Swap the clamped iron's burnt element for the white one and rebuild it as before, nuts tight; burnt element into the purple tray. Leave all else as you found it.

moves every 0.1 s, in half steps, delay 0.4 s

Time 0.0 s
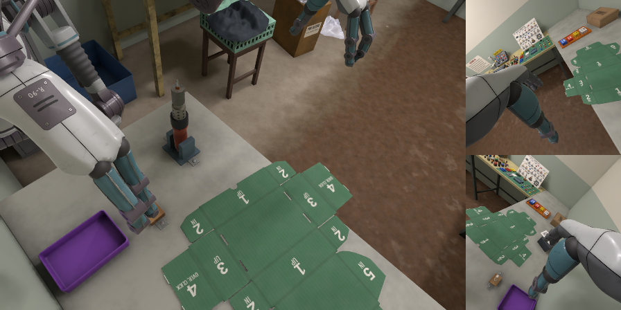C556 R468591298500600500580500440119t521486652i530630654m506630655e394629350 L561597394501600500420501560119t521514652i530370654m506370654e495619481

hold
B500501499
B501504497
B502508493
B504513490
B505518486
B506522483
B507525480
B508528478
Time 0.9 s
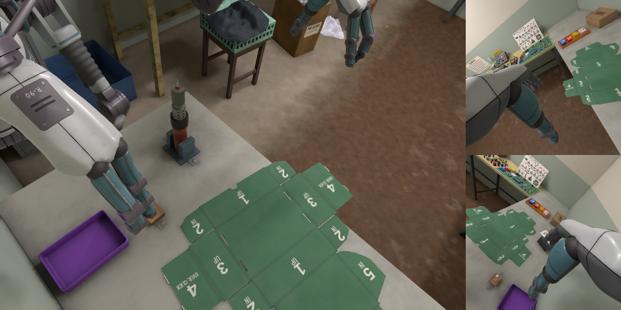C556 R467591298500600500579500439119t521486652i530630654m506630655e394629351 L561597392501600500421501561119t521514652i530370654m506370654e498619481

B508531475
B509534473
B510536471
B511538470
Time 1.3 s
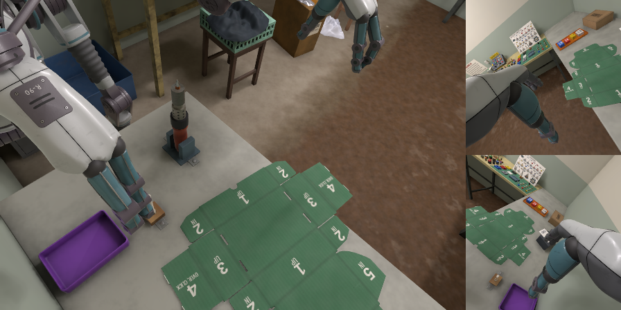C556 R466591299500600500576500435119t521486652i530630654m506630655e396629356 L565597389501600500424501565119t521514652i530370654m506370654e506619480

B511540469
B512541468
B512541467
B512540467
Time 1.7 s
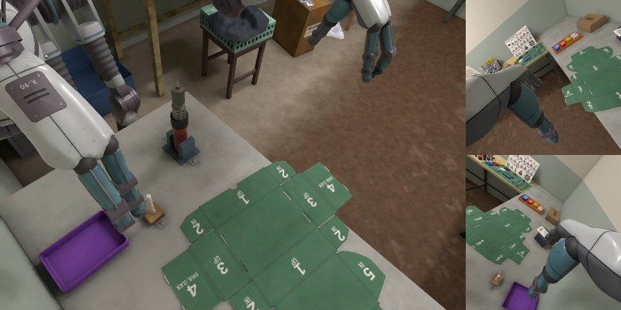C556 R465591300500600500572500430119t521486652i530630654m506630655e398629361 L569597383501600500428501570119t521514652i530370654m506370654e516619478

B511540468
B511539469
B510537470
B510535472
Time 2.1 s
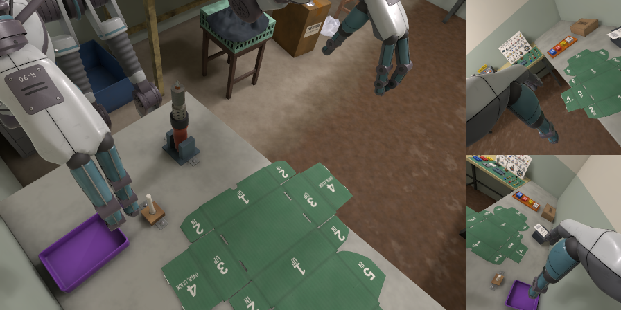C556 R463591302500600500564500423119t521486652i530630654m506630655e404629370 L576597374500600500436501577119t521514652i530370654m506370654e533619473

B509533474
B508530476
B507527479
B506523482
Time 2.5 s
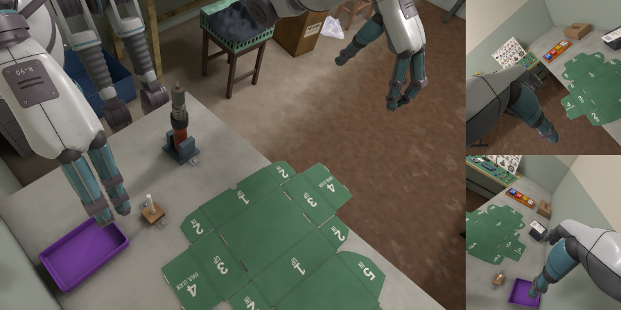C556 R462591304500600500557500418119t521486652i530630654m506630655e408629376 L580597365500600500443501582119t521514652i530370654m506370654e546619468

B505519485
B504515488
B503511491
B502507494
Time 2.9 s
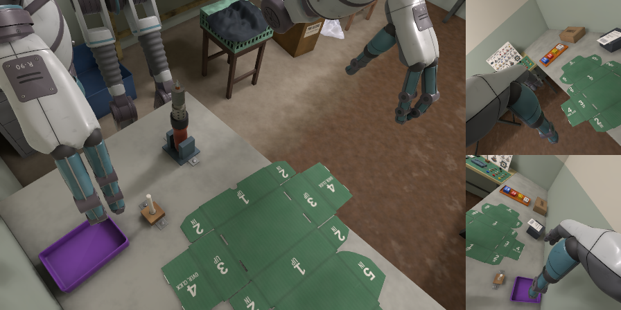C556 R461591305500600500552500415119t521486652i530630654m506630655e411629380 L583597359500600500448500585119t521514652i530370654m506370654e553619464

hold
hold
hold
R499506504500496500500t500502501i500498501m500498500e487504500 L485502501499504502500t500498501i500502501m500502500
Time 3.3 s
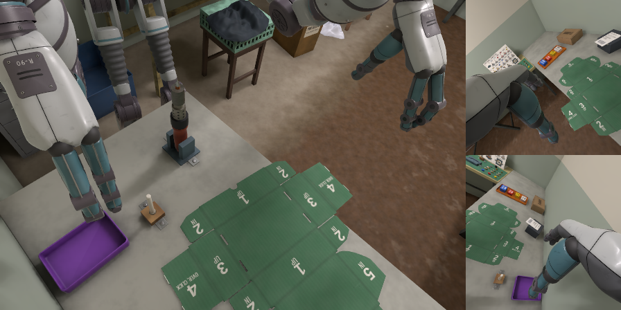C556 R461591305500600500549500413119t521486652i530630654m506630655e413629382 L584597355500600500451501587119t521514652i530370654m506370654e559619462

R501512511500490500500t500505501i500494501m500494500e472508502 L470506501501510504500t500495501i500506501m500506500
R500524519498480499500t500509501i500491501m500491500e454516506 L446510504499518508500t500492501i500509501m500509500
R498532525499474497500t500510501i500490500m500489500e457522516 L425510504501526511500t500490501i500510500m500511500
R497540530499468496500t500511500i500491500m500489500e462530526 L408516506500532515500t500489500i500509500m500511500
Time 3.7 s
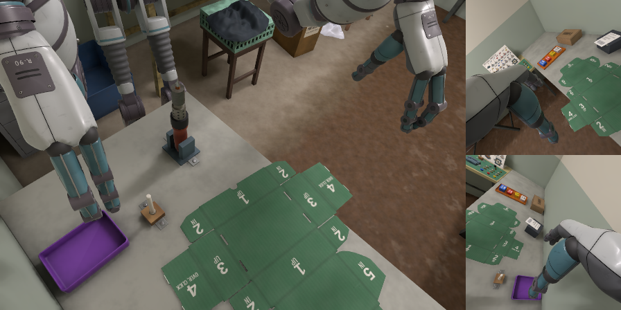C556 R460591305500600500549500413119t521486652i530630654m506630655e413629382 L584597355500600499451501587119t521513652i530370654m506370654e559620461

R500544534499464496500t500511500i500490500m500489500e454528525 L402514504501534517500t500489500i500510500m500511500
R502544534499462497500t500511500i500490500m500489500e433524519 L400516506501536517500t500496500i500503500m500502500
R500546534499462497500t500511500i500489500m500489500e422518515 L400516504501536517500t500478500i500515500m500508499e498508512
R499546535499462496500t500511500i500489500m500489500e418514514 L400516504501536517500t500498500i500501500m500502500e529494528
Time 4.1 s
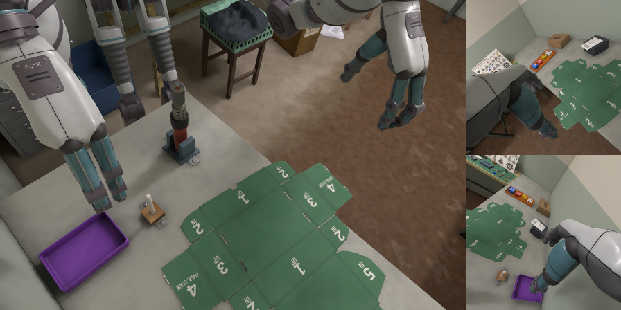C556 R460596310500600499561499421101t522497653i530618655m506619654e405634385 L572599356495600500464498593102t522503653i530382655m506381654e555624461

R499546535499462496500t500510500i500489500m500489500e418508514 L402514504501536517500t500496500i500502500e539486529
R500542534501464496500t500510500i500490500m500489500e423504511 L401516506500536519500t500507500i500496500m500500501e519494519
R500538527501468496500i500495500m500495500e446504512 L402516504500536519500e493506502
R498528518501476498500t500502500i500496500m500496500 L400518504500536519500t500503500m500501500
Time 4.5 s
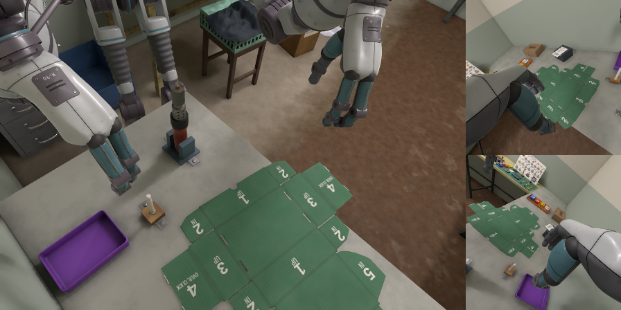C556 R460605316502600497580497439074t522510653i530605655m506606654e390638389 L551602357484599503489496599075t522488654i530394655m506390654e554626463

R500522513501484498500t500502500 L398520503500536519500
R500510506t500507499i500493499m500496499 L398518503500536519500
R501504504t499500500i500499500m500499500 L398518503501536517500e485504489
Rt499500500i500501500m500501500 L398520503501534517500e488502490
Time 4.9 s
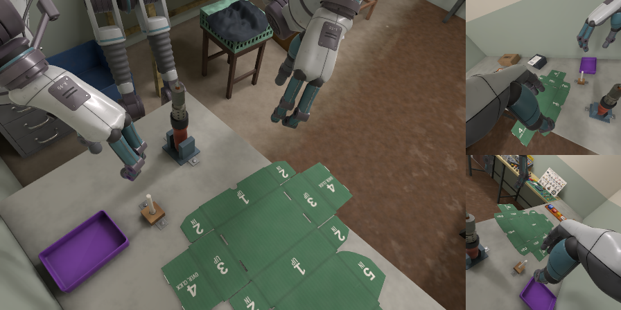C556 R461613323505600498592495460053t522521653i530595655m506595654e378639391 L530605358475596508515495599080t521492654i530392655m506391655e554626464

Rt500498500 L404522505501532517500
Rm500501500 L413540508501526515500
L432546510499518508500
L455546511
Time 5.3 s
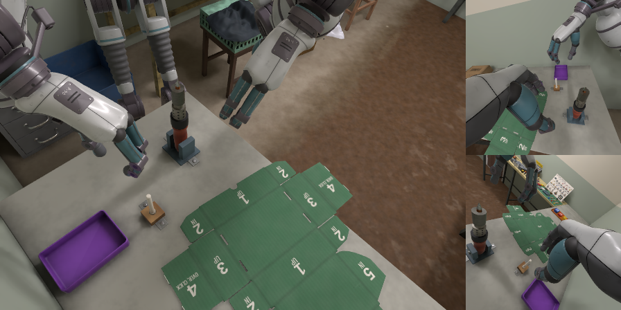C556 R460615324505600498593494464045t521525653i530590654m506592654e378639392 L512609359468593515537498593081t521493654i530391655m506391655e549629462

L475536511499504502500
L491520508
hold
hold
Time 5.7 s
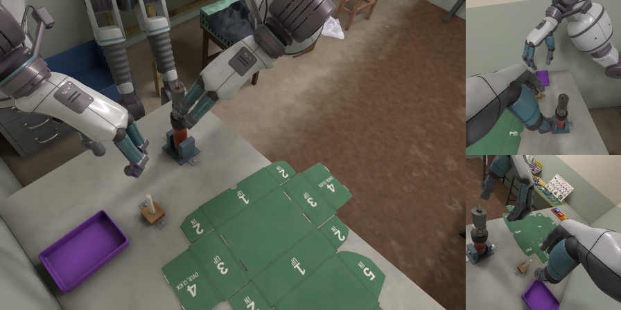C556 R460615324505600498593494464050t521523653i530593655m506593654e378639392 L494616361463590522554501584081t521493654i530391655m506391655e543632461

hold
hold
L495512503t500499500i500502500m500503500
L489524507t500497500i500503500m500505500
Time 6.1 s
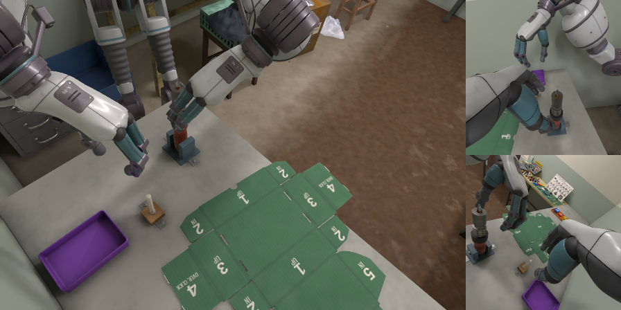C556 R461615324505600498593494464050t521523653i530593655m506593654e378639392 L491620363463590522555502583081t521493654i530391655m506391655e542635463

L481542513i500503500m500505500
L478550516t500497500i500503500m500505500
L475558519t500497500i500504500m500505500
L476554517m500505500
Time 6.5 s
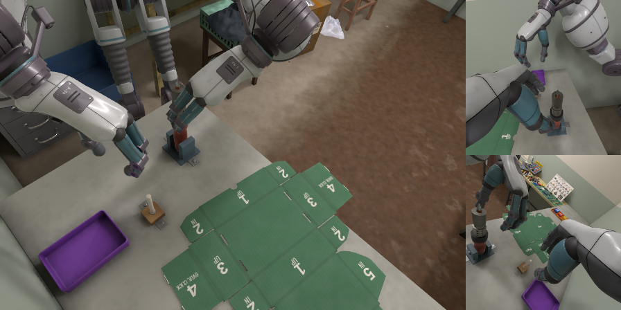C556 R461615324505600498593494464050t521523653i530593655m506593654e378639392 L490622363463590522555502583080t521492654i530392655m506392655e541636465

L479546514t500497500i500504500m500505500
L484534510t500497500i500504500m500505500
L492518506t500497500i500504500m500505500
Lt500497500i500505500m500505500
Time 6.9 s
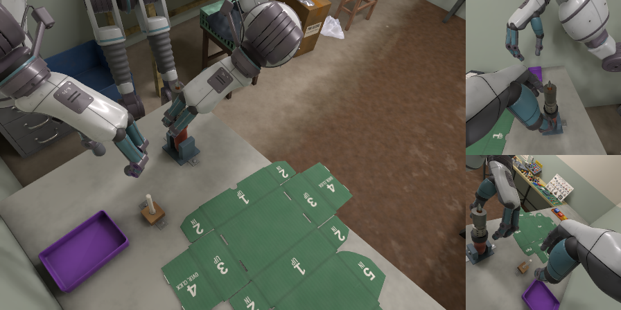C556 R461615324505600498593494464050t521523653i530593655m506593654e378639392 L486630365463590522555502584072t522489654i530396655m506398655e539640470

Lt500496500i500505500m500505500
Li500506500m500505500
Lt500496500i500506500m500505500
Lt500495500i500506500m500505500
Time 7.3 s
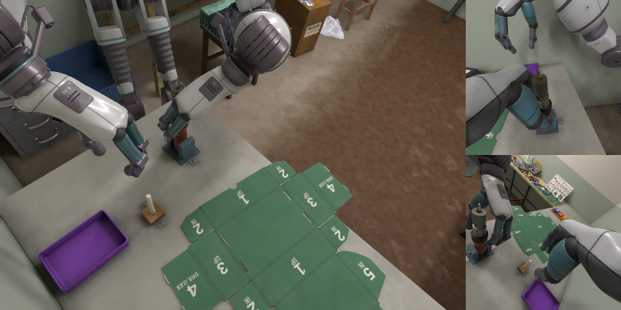C556 R461615324505600498593494464050t521523653i530593655m506593654e378639392 L483638368463590522555502583062t522486654i530401655m506405655e537643474

Lt500495500i500507500m500505500
Lt500495500i500507500m500505500
Lt500495500i500507500m500505500
Lt500494500i500507500m500505500
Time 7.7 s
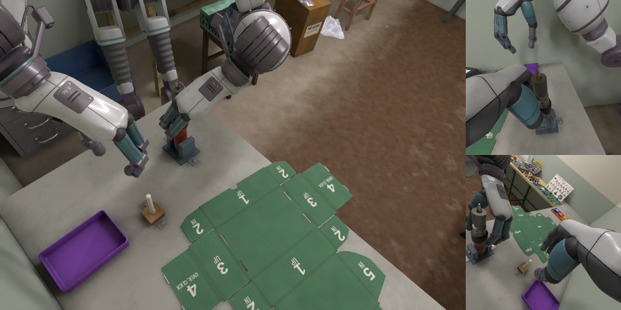C556 R461615324505600498593494464050t521523653i530593655m506593654e378639392 L483638368463590522555502583053t522482654i530407655m506410655e537643474

Lt500494500i500507500m500501500
Lt500498499i500503499m500501499
Lt501483496i500511496m500506497
L499500502500498500500t502469491i500520493m500511496
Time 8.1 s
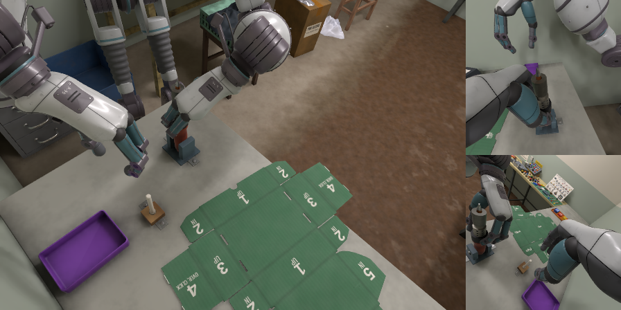C556 R461615324505600498593494464050t521523653i530593655m506593654e378639392 L483638368463590522555502583040t522476654i530416655m506416655e537643474

L501500503500490500500t502470492
L502498501500482500500i499520494
L502498501500472500500e483518526
R500500500 L501498503500466500500
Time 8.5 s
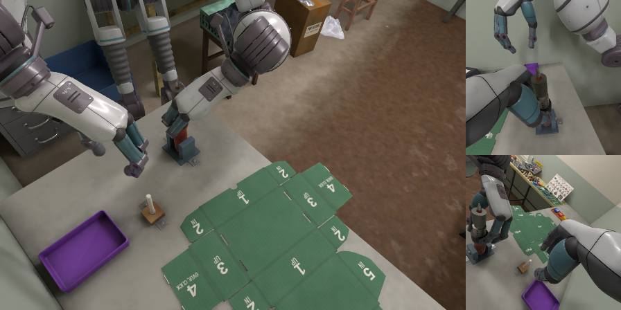C556 R460615324505600498593494464050t521523653i530593655m506593654e378639392 L483638368463590522555502583035t522473653i530418655m506418654e537643474

L501500503500464500500t503471492
L501500503500464500500t504469491i499521493m501511496
L501500503500462500500
L501500503498462499500
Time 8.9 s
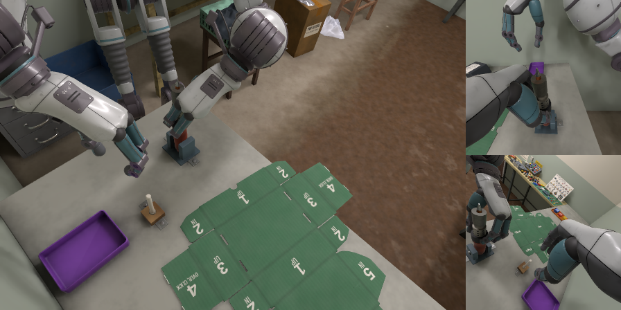C556 R461615324505600498593494464050t521523653i530593655m506593654e378639392 L483638368460590517542502591033t521472653i530419655m506418654e535645478

L501500504498462499500
L499500504500462500500
L499500504500464500500t504467490i500522492
L499500504501464498500t504463489i500525491m501512496
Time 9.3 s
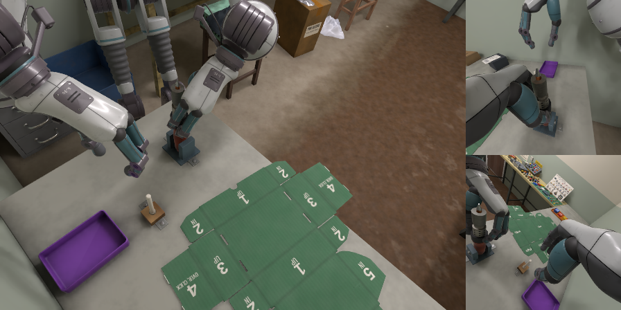C556 R461615324505600498593494464050t521523653i530593655m506593654e378639392 L483638368457590504514502599033t521472653i530419655m506419654e530651486

L497500503501464498500t505460486i499527489m501514495e477512518
L497500503500462500500e493506515
L497500503500462500500e491506514
L497500503500466500500i500527490e491506510
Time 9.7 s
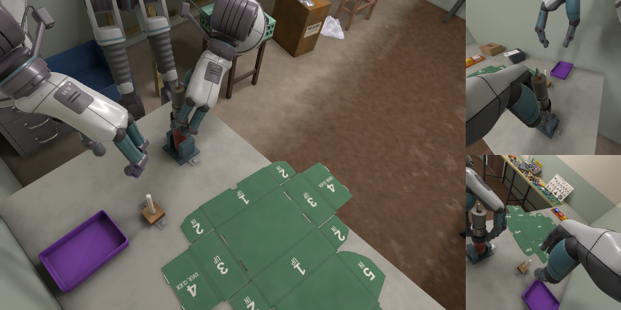C556 R461615324505600498593494464050t521523653i530593655m506593654e378639392 L483638368457590493488502599033t521472653i531419655m506418654e523654491

L497500501500478500500
hold
hold
Lt504470491i498521493m500511496
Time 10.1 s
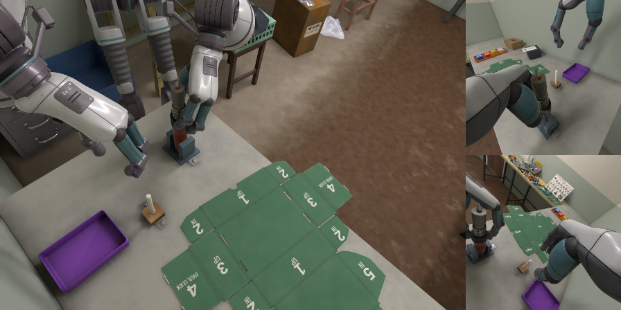C556 R461615324505600498593494464050t521523653i530593655m506593654e378639392 L483638368460590482463502593033t521472653i530419655m506418654e521656494

L499500502499500502500t501489498i499507498m500504499
L512502510494500511500t500501500i500499500m500499500
L524506522489500522500
L538508527486498529500e508508580
L544508527486498531500t499501500i500503499m500499500
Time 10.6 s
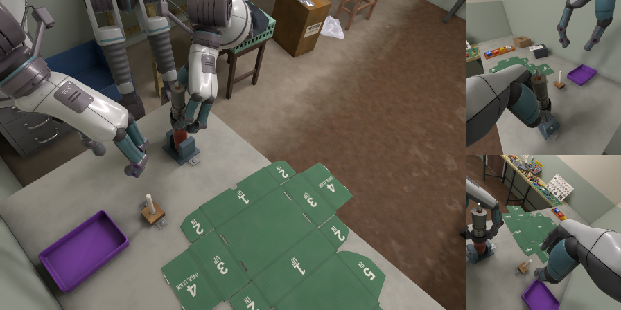C556 R461615324505600498593494464050t521523653i530593655m506593654e378639392 L484638368461590480459502591032t521472653i531419655m506418654e520656494

L546508519486500531500t500503500i499503499m500497500
L541508509486500529500t500504500i499498499m500495500
L516504484492500518500t500501500i499495500m500495500
L482502463498502508500t500499500i499496500m500497500
